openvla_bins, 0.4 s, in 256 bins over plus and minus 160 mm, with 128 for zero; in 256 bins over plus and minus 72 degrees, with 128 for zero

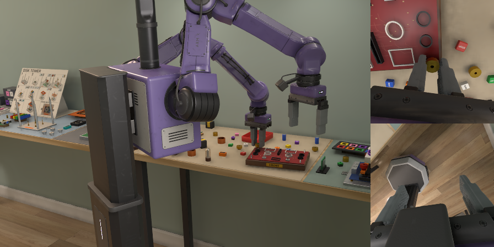R 354 7 1193, 5 96 28, 51 21 -83, 94. L 294 79 1652, 5 96 28, -78 -13 60, 24. Base. Camera 600, -5 -96 -28

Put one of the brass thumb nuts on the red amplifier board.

128 128 128 128 128 128 255 128 130 129 128 128 128 0 128 128 128
